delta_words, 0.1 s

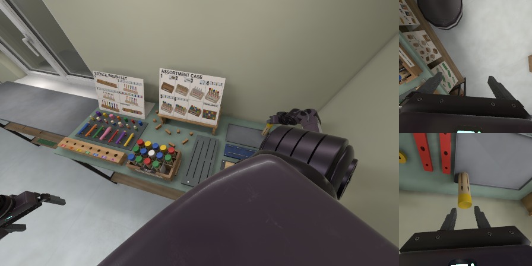R 473 683 579, 0 83 56, -100 0 0, 42. L -557 564 49, 0 100 0, -76 0 -65, 110. Base. Head -41 54. Camera 1632, 0 81 58, 100 0 0

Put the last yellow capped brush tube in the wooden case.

R left 1 down 17 L right 0 tipaway 0 B500500500
